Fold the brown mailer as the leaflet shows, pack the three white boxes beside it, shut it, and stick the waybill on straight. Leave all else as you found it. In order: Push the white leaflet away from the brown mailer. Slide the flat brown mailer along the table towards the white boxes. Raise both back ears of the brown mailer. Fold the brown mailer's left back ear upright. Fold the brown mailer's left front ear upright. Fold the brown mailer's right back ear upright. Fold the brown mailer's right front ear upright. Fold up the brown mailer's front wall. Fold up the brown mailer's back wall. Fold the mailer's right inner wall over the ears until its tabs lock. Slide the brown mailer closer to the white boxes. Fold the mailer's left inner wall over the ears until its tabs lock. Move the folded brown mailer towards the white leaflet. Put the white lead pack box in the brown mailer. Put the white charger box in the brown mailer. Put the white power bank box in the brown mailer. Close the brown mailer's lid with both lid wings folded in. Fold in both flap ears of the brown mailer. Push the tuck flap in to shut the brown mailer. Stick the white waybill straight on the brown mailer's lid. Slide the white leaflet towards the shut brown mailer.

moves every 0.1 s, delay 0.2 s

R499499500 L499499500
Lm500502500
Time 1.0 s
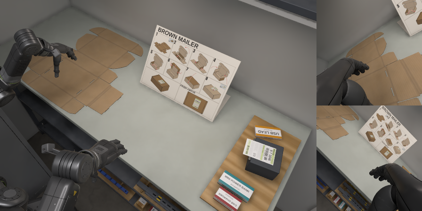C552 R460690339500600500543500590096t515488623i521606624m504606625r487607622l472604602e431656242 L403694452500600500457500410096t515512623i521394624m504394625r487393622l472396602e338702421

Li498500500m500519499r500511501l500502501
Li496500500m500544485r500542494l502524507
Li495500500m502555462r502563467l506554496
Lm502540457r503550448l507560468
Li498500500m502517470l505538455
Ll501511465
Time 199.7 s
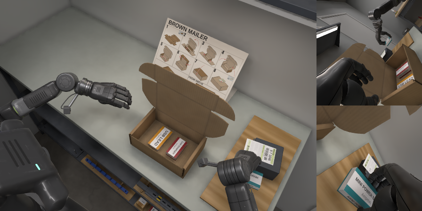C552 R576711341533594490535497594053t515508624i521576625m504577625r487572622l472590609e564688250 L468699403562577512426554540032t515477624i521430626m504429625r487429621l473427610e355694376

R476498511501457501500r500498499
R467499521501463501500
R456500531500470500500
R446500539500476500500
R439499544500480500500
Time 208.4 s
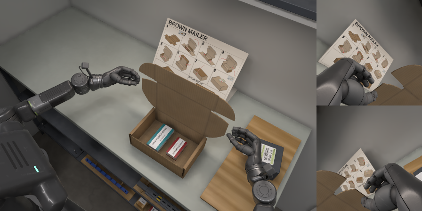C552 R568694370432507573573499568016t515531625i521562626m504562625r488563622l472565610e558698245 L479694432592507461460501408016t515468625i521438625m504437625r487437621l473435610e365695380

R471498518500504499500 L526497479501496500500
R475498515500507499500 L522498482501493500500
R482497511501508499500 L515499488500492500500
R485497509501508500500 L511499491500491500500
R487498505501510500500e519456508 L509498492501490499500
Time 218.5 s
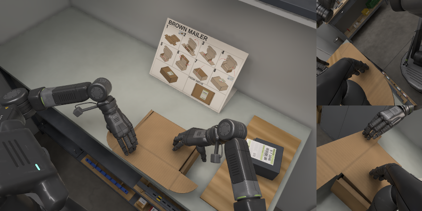C552 R532718362496600496408498539096t515488623i521606624m504603626r488607621l472604602e562682282 L465717374500600501439500579096t515512623i521394624m504394625r487393622l472398604e378682390

R467492452
R465495451m500503499e507496462
R471501461500499500500
R480506474
R490505488
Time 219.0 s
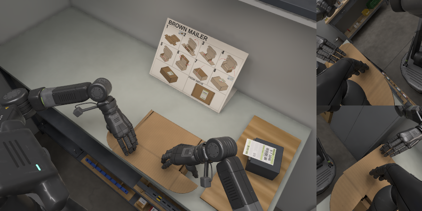C552 R520715342500600500405500532096t515488623i521606624m504606625r488607621l472604602e566681267 L465716373500600500439500579096t515512623i521394624m504394626r487393622l472398603e378682390

hold
hold
hold
Lm499501499
R499499499
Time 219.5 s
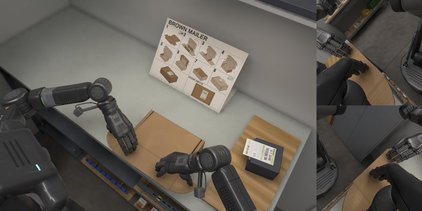C552 R516717337500600500405500531096t515488623i521606624m504606625r488607621l472604602e567680262 L465717373500600500439500579096t515512623i521394624m504393626r487393622l472397603e378682390

hold
Lm500499500
hold
hold
hold
hold
hold
Rm499500501
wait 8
Rm500500499
hold
hold
hold
hold
Rm500500501
hold
hold
hold
hold
hold
Rm500500499
hold
hold
hold
hold
Rm500500501
hold
hold
hold
hold
R499503500 L500503499
R500507499500500501500 L500507499499501499500
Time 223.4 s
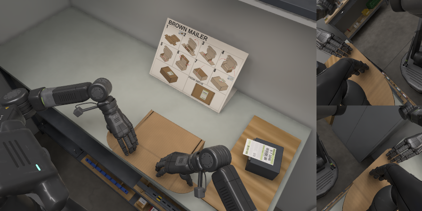C552 R516717337500600500405500531096t515488623i521606624m504606626r488607621l472604602e567680262 L465717373500600500439500579096t515512623i521394624m504393625r487393622l472397603e378682390

R501511499502500506500 L499510501495501496500
R503512498504500511500m500501499 L498510502490501493500
R503511498506500516500 L497510503487500490500
R502511498506499518500 L497511502485501488500
R501511499506498519500 L499511501484501488500
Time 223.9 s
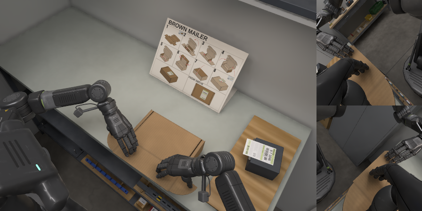C552 R517721337490599503406490531096t515488623i521606624m504607625r488607621l472604602e566682259 L465720374506599491440510580096t515512623i521394624m504393625r487393622l472397603e376685389

R499511501506498519500m500499501 L501511500483502488500
R497511503506498519500 L504511498483503489500e502518491
R494511505506498519500 L506511496484503489500t501499500e507518492
R490510507505497515500t501500500 L509510493487503491500
R487508509503498510500 L512509491492502494500
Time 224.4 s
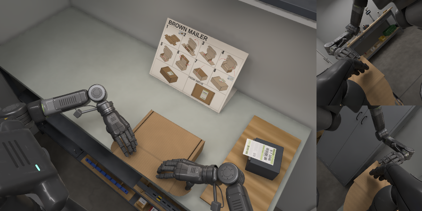C552 R516726338459591512413458526096t515488623i521606624m504606626r488607621l472604602e563689253 L467725373525590465448543574096t514513623i521394624m504393625r487393622l472397603e373694384

R486506509500499501500 L512507490499500499500t502499500
R487506508498501494500e501498508 L511506490504498503500
R491502505499502493500 L506503493505498503500t501499500
Lt500498500
Rt500502501 Lt500497501
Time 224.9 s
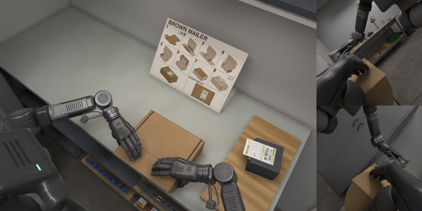C552 R510729342453588513416452524096t515486622i521606624m504607625r488607621l472604602e560695257 L472729369528587460450549572096t516512622i521394624m504393625r487393622l472397603e378699382

Lt500496501
Rt500503501 Lt500494502m501501501
Lt500495501
Rt500503501m499499500 Lt500497501
Lt500498500
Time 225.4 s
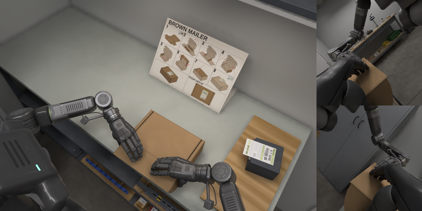C552 R510729342455588514415453525096t515487623i521606624m504607625r488607621l472604602e561694257 L472729369528588461450548572096t516510623i521394624m504393625r487393622l472397603e378699382

Rt500503501
Lm500501500
Rt500503500
hold
Rt500503500
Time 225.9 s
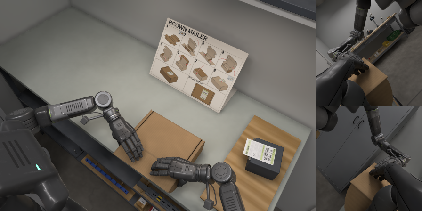C552 R510729342455588514415453525096t515488623i521606624m504607625r488607621l472604602e561694257 L472729369528588461450548572096t516509623i521394624m504393625r487393622l472397603e378699382

hold
R499500500t500503501 Lt499498501
Rt500503501m500498500
Rt500504501
hold
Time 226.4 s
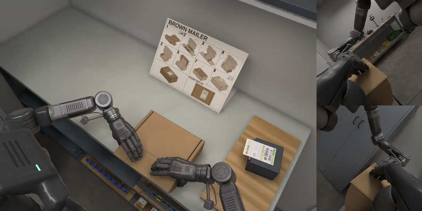C552 R510729342455588514415453525096t515489623i521606624m504607625r488607621l472604602e561694257 L472729369528588461450548572096t516509623i521394624m504394625r487393622l472397603e378699382

Rt500502500 Lt500499500
Rm499498501
hold
Rt501501500
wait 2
Rt500502501
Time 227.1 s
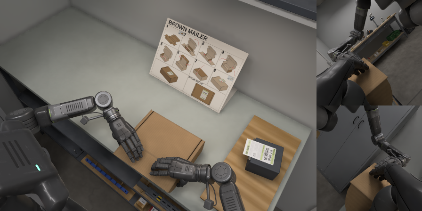C552 R510729342455588514415453525096t516491623i521606624m504607625r488607621l472604602e561694257 L472729369528588461450548572096t515509623i521394624m504394625r487393622l472397603e378699382

Lt500499500
hold
Rt500501500
Rm499498501
hold
hold
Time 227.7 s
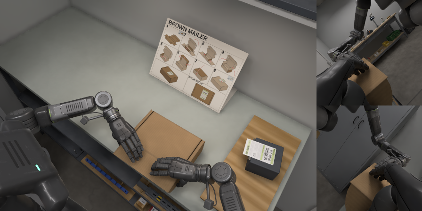C552 R510729342455588514415453525096t516491623i521606624m504607625r488607621l472604602e561694257 L472729369528588461450548572096t515509623i521394624m504394625r487393622l472397603e378699382

hold
Lt500498501
hold
hold
Lt500498500
hold
Lt500499500
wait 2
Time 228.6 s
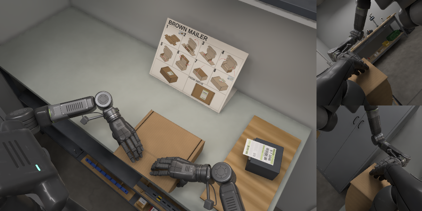C552 R510729342455588514415453525096t516491623i521606624m504607625r488607621l472604602e561694257 L472729369528588461450548572096t515509623i521394624m504394625r487393622l472397603e378699382

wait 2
Rm500498500
hold
Rt499502500
Lm500501501
R498500500 L500500500
R497501500 L499500501501501501500
R496501500499500499500 L499501501502501502500
Lm500502500
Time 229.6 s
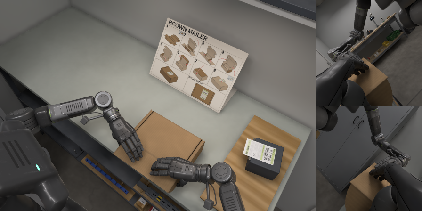C552 R510729342455588514415453525096t515491623i521606624m504607625r488607621l472604602e561694257 L472729369528588461450548572096t515509623i521394624m504394626r487393622l472397603e378699382

R497501500499500498500t501501501 L500500499502500501500
R497501500499500497500 L500500499502500501500m500503500
hold
Rm499498501
hold
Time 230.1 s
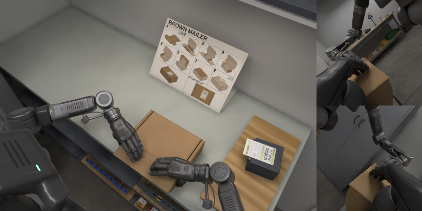C552 R509730342456589513415454525096t515490623i521606624m504606625r488607621l472604602e561694258 L472730369526589463449545574096t515510623i521394624m504393625r487393622l472397603e378698382

Rt501502500
Lm499503500
hold
R499501500t501502501 L499501500
R500501500500500500500 Lm499504501
R500501499500500501500m500498501 L498500501499499500500
R501500499500500502500 Lr501501500
R501500499 L498500501
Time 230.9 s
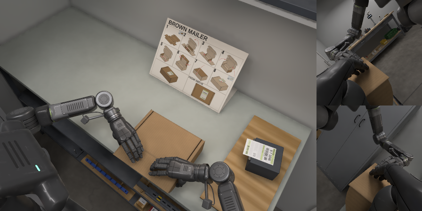C552 R509730342456589513415454525096t516490623i521606624m504607625r488607621l472604602e561694258 L472730369526589463449545574096t516509623i521394624m504393625r487393622l472397603e378698382

Rt500501500
R499500499499500498500 L499500500501500501500
L499501500502500501500m500505502
R499501500499500498500m501497501 L499501499502500501500
R499501500 Lm500506502r499500500
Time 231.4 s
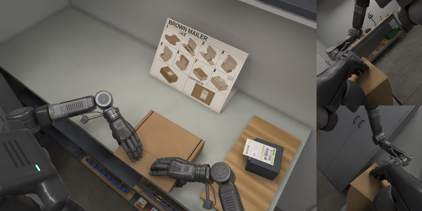C552 R509730342456589513415454525096t516491623i521606624m503607625r488607621l472604602e561695257 L472730369526589463449545573096t515509623i521394624m504392625r488393621l472397603e378698382

Rm501496501
R499500500500500499500
hold
Rt499501500 Lm499506501
Rm500496500
Lt501499500
Rm499495500 Lm499506500
R499501500t499501500 L500501500500500500500m499507500
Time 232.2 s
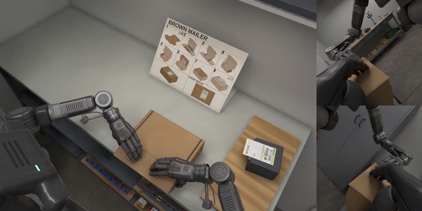C552 R509730342457589513414455525096t516491623i521606624m504607625r488607621l472604602e561694257 L472730369526590464449544574096t515509623i521394624m504393626r487393621l472397603e378698382

R499502501500500501500 L501502500499500500500t500499500
R499503501501500502500t499501500m500495501 L501503500498500499500
R499503502501500503500 L501503500497500499500m500506501
R498503502501500503500 L502504500497500498500
R498503502500500503500t499502501m500495502 L502504499496500498500
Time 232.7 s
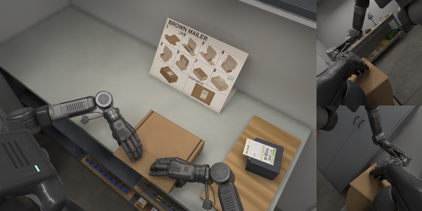C552 R509730342455588513415453525096t516491623i521606624m504607625r488607621l472604602e561695257 L472730369526589463450546573096t516509623i521394624m504394625r487393621l472397603e378699382

R498503502500500503500t498502501 Lt498498500
hold
Rt498504500 Lt498498501
Lt498498501m499505502
Rm498496501 Lt497497501
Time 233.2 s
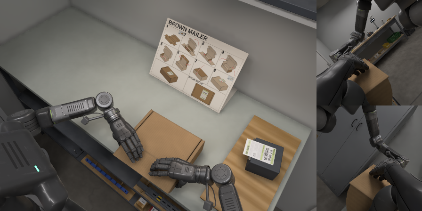C552 R509731342451586514418449524096t516488623i521606624m505606626r488607621l472604602e560696257 L473731369528587459451550571096t517510622i521394624m505394625r487393621l472397603e379700381

Rt498504501 L501502500
Lm498504501
R499500501500500498500 L500501501
R500500500 L500501501502499501500
R501499500499500497500t498505501 L499500502
R501499500498500497500m499495500 L498500502503500502500t497497500
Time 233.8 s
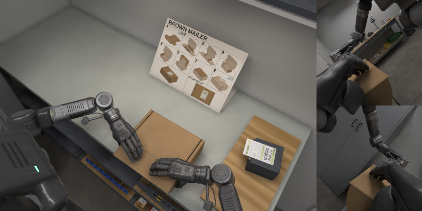C552 R509731342451586514417449524096t516488622i521606624m504606626r488607621l472604602e560696257 L472731369529586459451550571096t516511623i521394624m504394626r487393621l472397603e379700381

R501499499498500496500t498504501 L498499502
R501499498 L497499502503500502500
R502499498499500497500m501494501 L497499502503500502500t500498501
R502499498499500497500t499501500 L496500502503500503500t501501501m501506500
R501500499499500496500t500501500r500499500 Lt502504500
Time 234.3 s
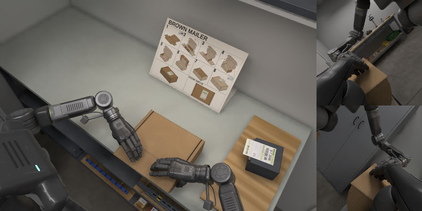C552 R509730342454588513416452525096t514491623i521606624m502608625r488608621l472604602e560695257 L472730369527588461450547573096t513508623i521394624m503393626r487393621l472397603e378699382

R500501499499500496500t500499500m501493502 L498501500503499502500m501507500
R500501500499500496500t501496500 L499501500503499502500t501503500m501507501
R500502500498500496500t501496500m500492502 L499502500503500502500r501500500
Rr499499501 L499502501502500502500
R500502500499500498500m500491502 Lm500508502
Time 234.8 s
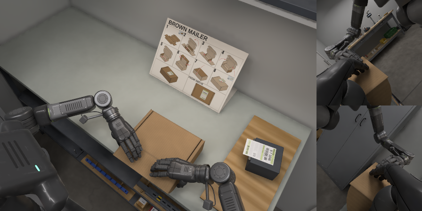C552 R510730341458590513414456525096t514491623i521606624m504608625r488607621l472604602e561694257 L471730370525590465449543574096t515511623i521394624m504393625r487393621l472397603e377698382

R500502501
Rm499491501 Lm499508502r500501501
Rm499490501r499498500 Lr499501501
hold
Lm499509501
Lm499509501
Lr500502500
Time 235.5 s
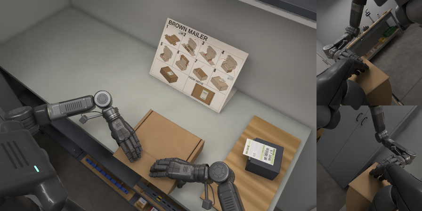C552 R510730341460591512413458525096t515488623i521606624m504607625r487606621l472604602e561694257 L471730369524591466449542575096t515512623i521394624m505393625r488393622l472397603e377698383

Lm498509501
hold
Rm499490502 Lm498509501
Rr500500501
hold
R501502501499501500500 L500502502500499500500m499510502
R502501501500501502500 L500501502498499499500
R502501501500501503500m499489501 L500500503497499499500
R501500501501500504500r500499500 L500500502496500498500r500499500
R501499501501500504500m499490501r500500499 L500499502496500498500r500499500
R501498500501500505500 L500499501496500498500
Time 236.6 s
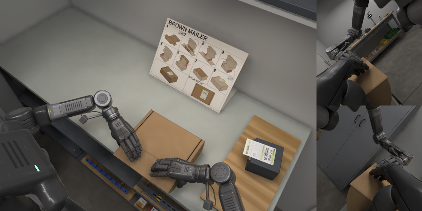C552 R510730341456589513415454525096t515488623i521606624m503606625r487607622l472604602e561694257 L471730370526589463449545573096t515512623i521394624m503395626r488394622l472397603e377698382

Rm500493501 L500499500497499499500m500506500
R499500501m500496500 L501500499499500500500m500503500
R497500502500500498500m501498500 L501500498501500501500m500501500e500496503
R497501502499500497500m501500500 L502501498503500501500m501500500
R497501501499500497500t500501500m500502500 Lm501498500
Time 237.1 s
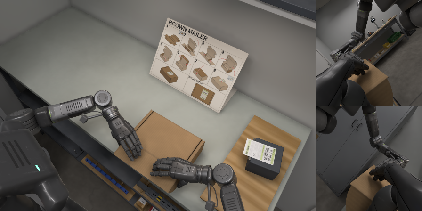C552 R510729342451586514417449524096t515487623i521606624m503600626r487607621l472604602e560696257 L472729370528587459451550571096t515513623i521394624m503400626r488393622l472397603e378700381

Rm500502500 L501501499501500501500m500498500
Rm500502500 Lm500498500
Rt499502501m500502501 L500500499m500498500
Rm500502501 Lm500498500
Rt499503501m500502500 Lm500498500
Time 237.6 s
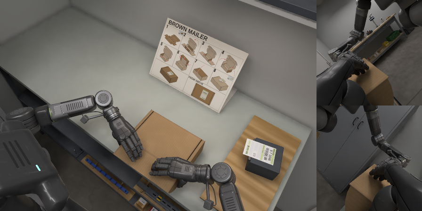C552 R509730342454588514416452524096t516486622i521606624m504603625r487607621l472604602e560696257 L472729370527588461450548572096t516513623i521394624m504397626r488393622l472397603e378698382

hold
Lt499498500
Lm500499499
Rm499501500
Rt499501500
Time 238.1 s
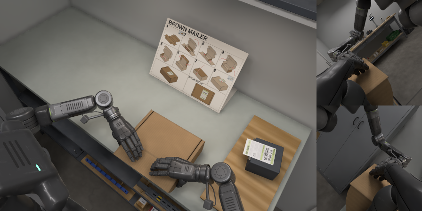C552 R509730342454588513416452524096t515488623i521606624m504606625r487607621l472604602e560696257 L472730369527588461450548572096t516512623i521394624m504394625r488393622l472397603e378698382

L500499499
R500499501500500501500
R500499501500500500500 L500499499501500500500t499498500m500500501
R500500501m500499500 L500499499
R499500500500500498500 L500500499502500501500t499497501
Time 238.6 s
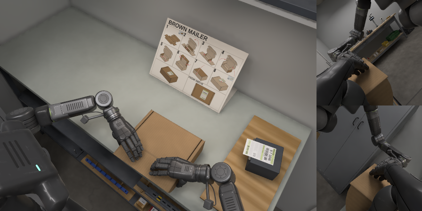C552 R509730342453587513416451524096t516488623i521606624m503607625r487607621l472604602e560696257 L472730369527588461450548572096t515512623i521394624m504393625r488393622l472397603e378698382

R499500500500500498500m501499500
R499500500t498502500 L500500499502500501500m500501500
Lt500497500
Rt499503500m500498500
Rt499504500 Lt500498500
